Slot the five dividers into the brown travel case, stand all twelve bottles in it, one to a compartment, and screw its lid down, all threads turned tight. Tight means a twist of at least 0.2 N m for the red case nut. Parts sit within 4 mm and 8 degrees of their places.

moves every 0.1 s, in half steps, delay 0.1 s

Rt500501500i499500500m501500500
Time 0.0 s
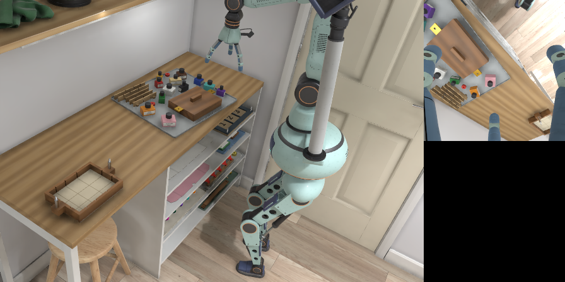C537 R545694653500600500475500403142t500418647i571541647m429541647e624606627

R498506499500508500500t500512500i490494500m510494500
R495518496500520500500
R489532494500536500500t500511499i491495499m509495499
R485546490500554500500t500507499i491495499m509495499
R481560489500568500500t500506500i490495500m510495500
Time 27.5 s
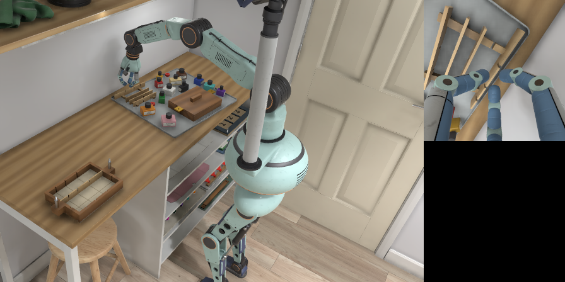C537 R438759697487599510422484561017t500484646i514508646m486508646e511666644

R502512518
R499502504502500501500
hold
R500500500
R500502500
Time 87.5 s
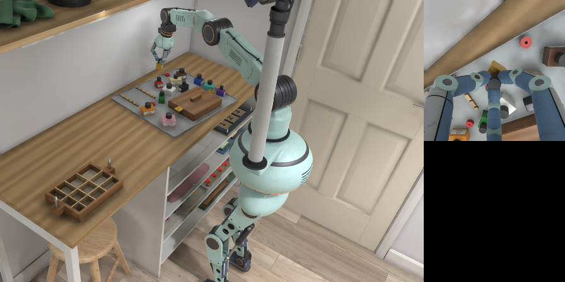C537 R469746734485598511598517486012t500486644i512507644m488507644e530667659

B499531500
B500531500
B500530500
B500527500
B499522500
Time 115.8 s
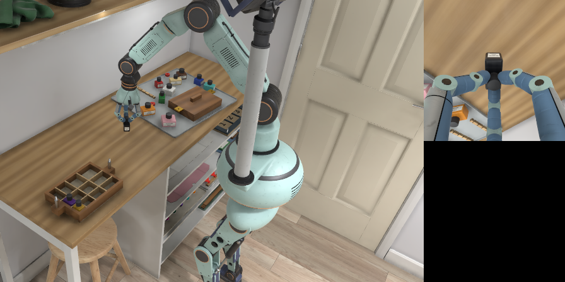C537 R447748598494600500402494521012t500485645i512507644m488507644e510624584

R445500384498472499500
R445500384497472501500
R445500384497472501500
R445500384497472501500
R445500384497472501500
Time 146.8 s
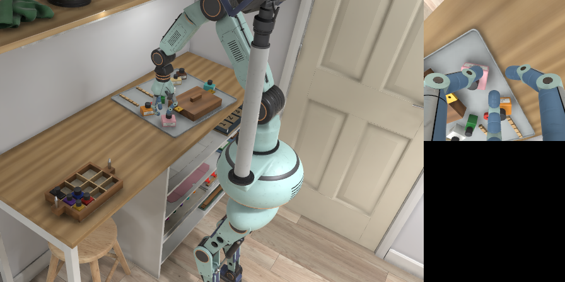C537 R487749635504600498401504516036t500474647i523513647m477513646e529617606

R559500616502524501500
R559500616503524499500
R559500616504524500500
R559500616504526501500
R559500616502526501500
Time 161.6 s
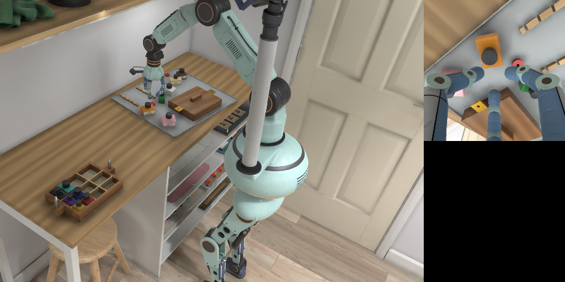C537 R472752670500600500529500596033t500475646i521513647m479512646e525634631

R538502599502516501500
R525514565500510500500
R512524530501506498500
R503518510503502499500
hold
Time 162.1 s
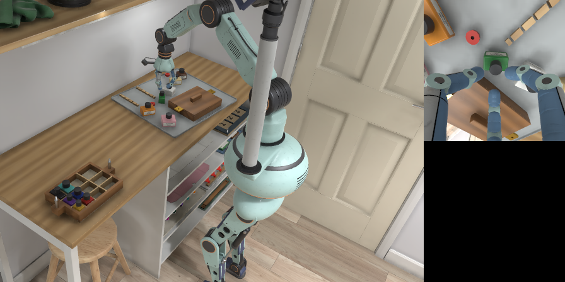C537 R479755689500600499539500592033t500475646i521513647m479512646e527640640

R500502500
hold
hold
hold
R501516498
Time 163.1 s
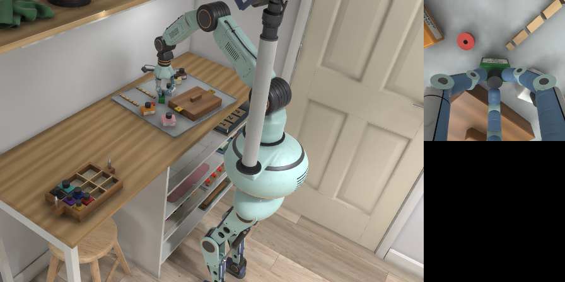C537 R479764689500600500539500592019t500482645i515509645m485509645e525644642

Rt500499500i500500501m500500501
Rt500507496i490495494m510494494
Rt500514492i482490488m518489488
Rt500516492i480488487m520489487
R500496500i482489488
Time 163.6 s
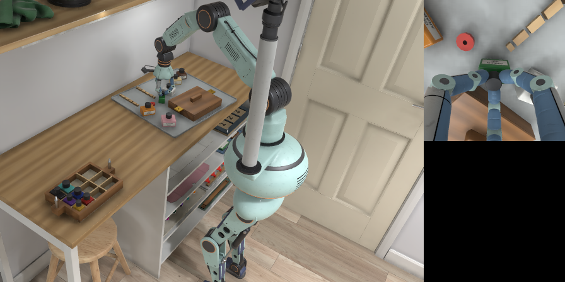C537 R479764689500600500539500592016t500483645i513508644m486508644e525644642

R500478500m518490489
R500456500
R500430494500498500500
R497412484500494500500
R491410462500484500500
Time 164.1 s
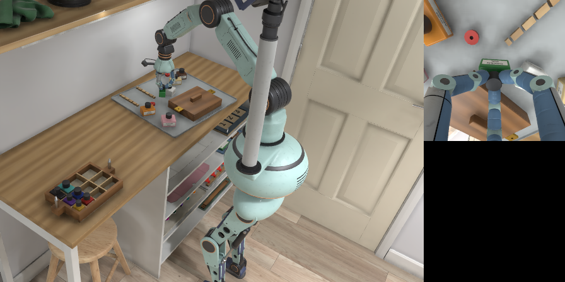C537 R478750688500600501537499593016t500483645i513508644m487508644e528635637

R485424437498474499500
R479448413498464499500
R473468394500456500500
R472486381500450500500
R470496374498448499500
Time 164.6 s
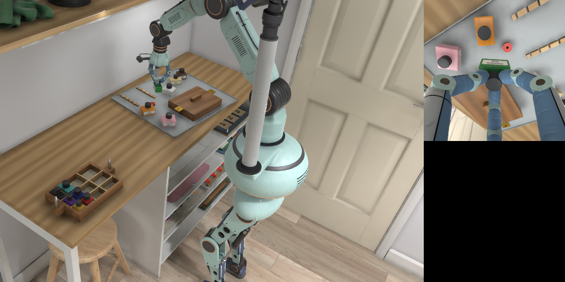C537 R473737663500600501501499600016t500483645i513508644m487508644e530622622

R470500374498448499500
R470502374498446499500
R468500373498446499500
R470500374498448499500
R469500371497446501500
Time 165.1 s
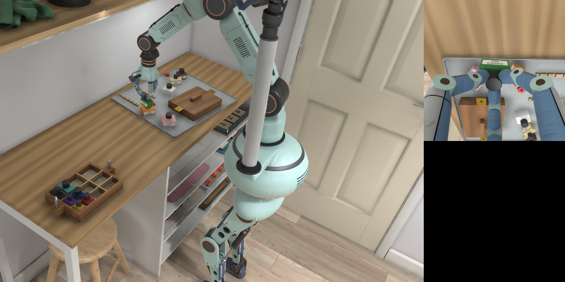C537 R465737628500600501452499588016t500483645i513508644m487508644e527617606

R470500374497446501500
R470500374498448499500
R468500373498448499500
R468502373497446501500
R470500374497446501500
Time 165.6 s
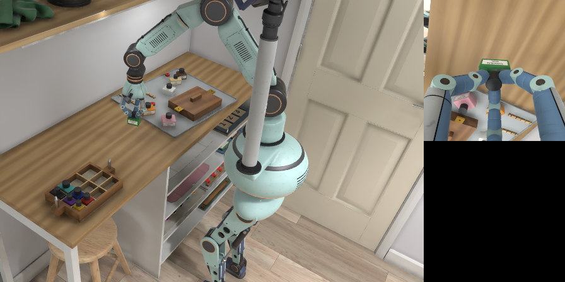C537 R457737593500600500415500553016t500483645i513508644m487508644e523618590

R471498372499446502500i483489489m517489489
R470500374499448502500
R469500371498448499500
R468500373498448499500
R470500374499446502500
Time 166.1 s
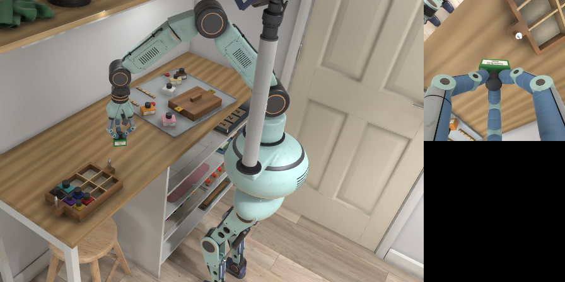C537 R448737557500600500400500505016t500483645i513508644m486508644e518623574

R472500374499448502500
R473504379497450501500
R474508392497454501500
R479516409499460502500
R483526425499468502500
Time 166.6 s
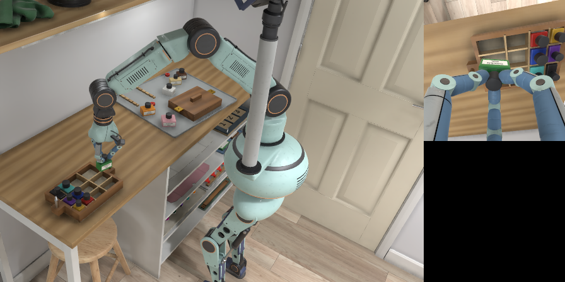C537 R442739526499600500408499460016t500483645i513508644m486508644e512634558

R486542439499476502500
R489552455500482500500
R493552474498488499500
R497542490
R498522499
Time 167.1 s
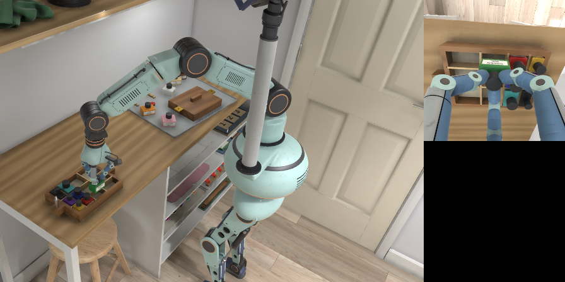C537 R439751516500600499415499447016t500483645i513508644m486508644e507645551

R500506500499500502500
hold
hold
hold
R497504501503500497500
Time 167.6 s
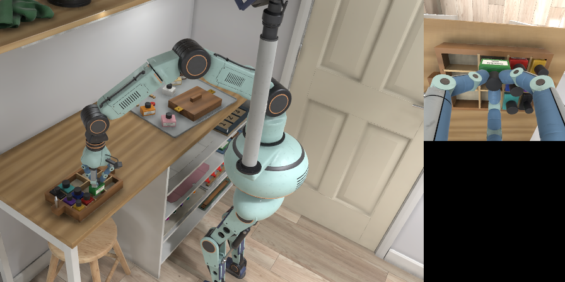C537 R439752516499600499415498447016t500483645i513508644m486508644e507646551

R497508501507502494500
R500510500507502494500t500515491i484489490
R500510500
R500510500
R500510500
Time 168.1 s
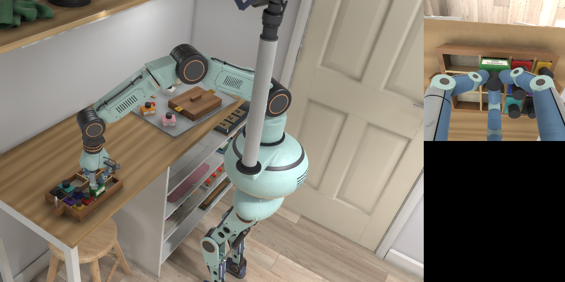C537 R439755516502600503415503448016t500484644i513508644m486508644e505650550

R500512500
R500512500
R500510500
R500510500
R500510500
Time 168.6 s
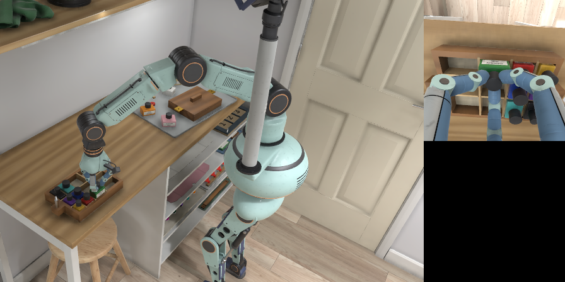C537 R439758516502600503415503448016t500484644i513508644m486508644e504652549

R500512500
R500512500
R500510500
R500508500
R500508500t500514493i485490491m515490490
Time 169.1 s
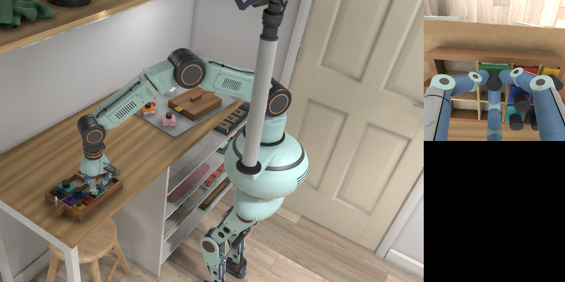C537 R439761516502600503415503448016t500484644i513508644m486508644e504653549

Rt500506497i493495496m507495496
Rt500499500i501500500m499500500
Rt500498500i501501500m499501500
Ri501501500m499501500
hold
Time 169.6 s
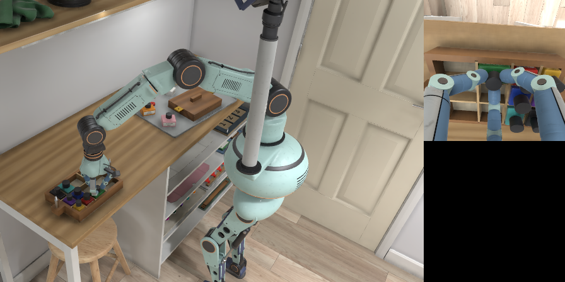C537 R439761516502600503415503448020t500481645i515509645m485509645e504654549

hold
R500478504500502500500
R503456514500504500500t500496500i505503500m496503500
R512446543502512501500t500493501i506504501m494503501
R520448573502522501500t500494502i507504502m493504502
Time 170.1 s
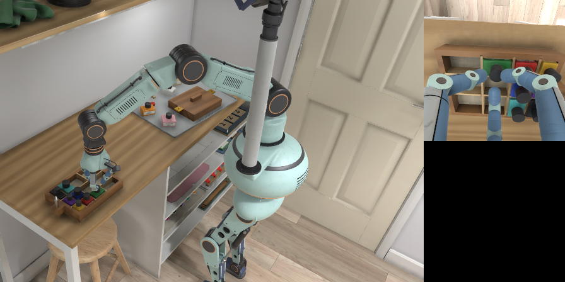C537 R440754520502600503413503452027t500478645i518511645m482511645e506646552

R526462597501530503500t500496502
R528480613503534503500t500498501i503501501m497502501
R531494623504536501500t500498500i502501500
R533498630504538501500t500499500
R536500633504540501500m499500500
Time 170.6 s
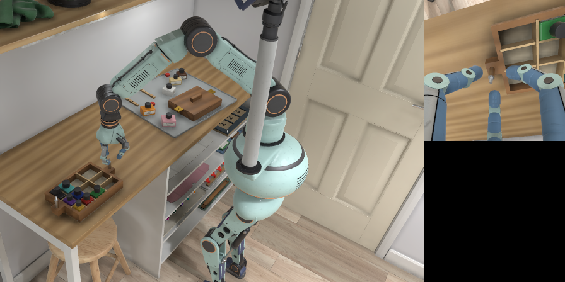C537 R448748552500600504402501482038t500473646i523514646m477514646e512630569

R536500633503540503500
R534500632503540503500
R534500632505540504500
R534500632505540504500
R534498632503540503500
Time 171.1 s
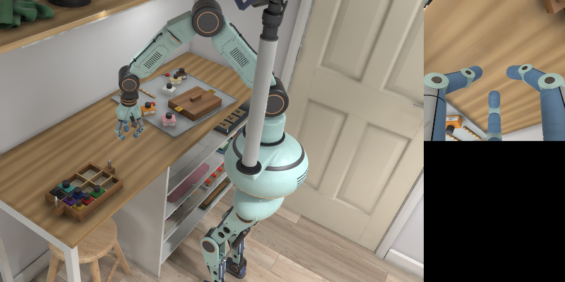C537 R457748588499600507402497520039t500473646i524514646m476514646e518622587

R534500632503540503500
R534500632503538503500
R534500632503538503500
R534500632504540506500
R536500633504540506500
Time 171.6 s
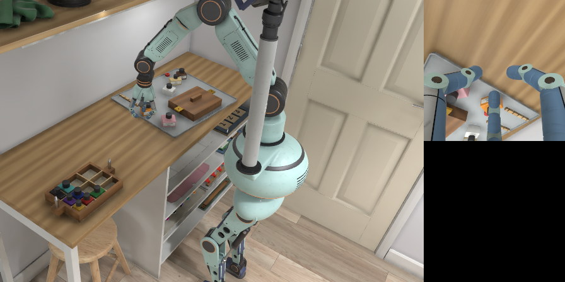C537 R467748624497600509417493555039t500473646i524514646m476514646e523620604

R534500632502540505500
R533500630502540505500
R534500632502540505500
R534500632502538505500
R534498632504538506500
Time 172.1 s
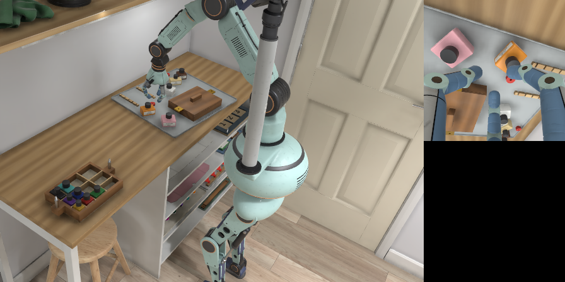C537 R476748661496599511443489582039t500473646i524514646m476514646e529623621

R534498632504540508500
R534500632502540507500
R535500630502538507500
R534500632502538507500
R534500632502540507500
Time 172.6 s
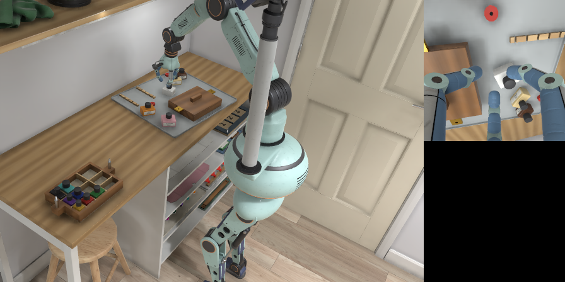C537 R485748698494599513478486597039t500473646i524514646m476514646e534631638

R533500630502538507500
R535498630502540507500
R535500630502540507500
R533500628504538508500
R531502623504536508500
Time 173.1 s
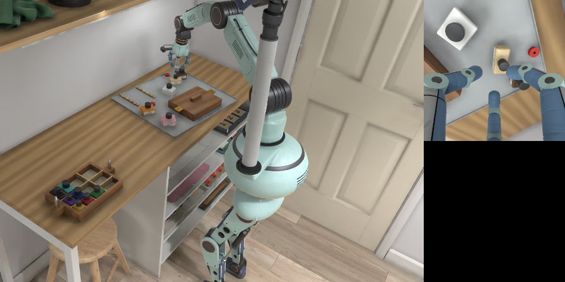C537 R495748734493599515516486598039t500473646i524514646m476514646e539649656

R525510603502530507500
R519522580502522505500
R510534547503514503500
R503538516
R499524502
